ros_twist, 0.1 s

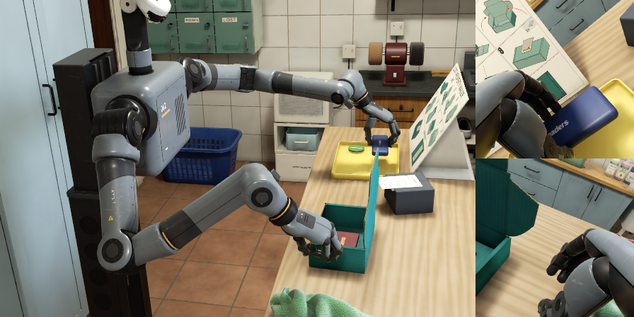R 554 -302 962, 1 31 -95, 100 -5 0, 32, tips 17 22 123, 26 71 125, 6 71 124, -13 40 67. L 665 444 931, 1 1 -100, -100 -2 -1, 47, tips 17 -14 124, 26 -77 125, 6 -77 125, -15 -77 121. Base. Camera 703 -1454 1688, -25 89 -39, 97 24 -5

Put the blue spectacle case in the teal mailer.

right_twist: {linear: {x: 0.000, y: 0.000, z: 0.000}, angular: {x: 0.00, y: 0.00, z: 0.00}}
right_gripper: {position: 0.032}
right_thumb: {thumb_x: 0.000, thumb_y: 0.000, thumb_z: 0.000}
right_index: {index_x: 0.000, index_y: 0.000, index_z: 0.000}
right_middle: {middle_x: 0.000, middle_y: 0.000, middle_z: 0.000}
right_ring: {ring_x: 0.000, ring_y: 0.000, ring_z: 0.000}
left_twist: {linear: {x: -0.032, y: -0.133, z: 0.091}, angular: {x: 0.00, y: 0.00, z: 0.00}}
left_gripper: {position: 0.032}
left_thumb: {thumb_x: 0.000, thumb_y: 0.000, thumb_z: 0.000}
left_index: {index_x: 0.000, index_y: 0.000, index_z: 0.000}
left_middle: {middle_x: 0.000, middle_y: 0.000, middle_z: 0.000}
left_ring: {ring_x: 0.000, ring_y: 0.000, ring_z: 0.000}
cmd_vel: {linear: {x: 0.000, y: 0.000}, angular: {z: 0.00}}
